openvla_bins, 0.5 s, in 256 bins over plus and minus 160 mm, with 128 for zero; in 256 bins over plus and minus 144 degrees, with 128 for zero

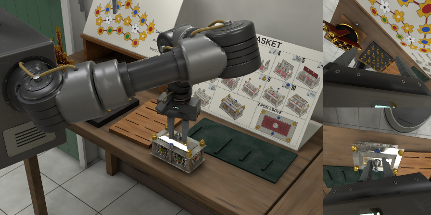R 46 79 1215, 0 85 52, -94 -19 30, 28. L -224 -351 1525, 0 85 52, 98 10 -17, 110. Base. Camera 788, 1 -85 -52

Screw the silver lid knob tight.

127 108 114 128 128 128 65 128 128 128 128 128 128 255 128 128 128
